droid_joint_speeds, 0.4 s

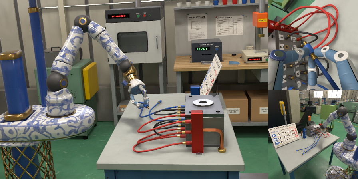R joints -52 30 -45 125 -56 33 -57, 504 -84 999, 34 -68 -65, -32 57 -76, 10, tips 0 -17 143, 10 4 144, -10 3 144. Torso joints 560. Base. Camera 535 -1761 1525, -4 97 -26, 100 3 -6

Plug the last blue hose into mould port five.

[0.55, -0.41, 0.21, 0.05, 0.03, -0.47, -0.97, 1.00, 0.000, 0.000, 0.000, 0.000, 0.000, 0.000, 0.002, 0.002, -0.002, 0.000, 0.000, 0.000, 0.000]
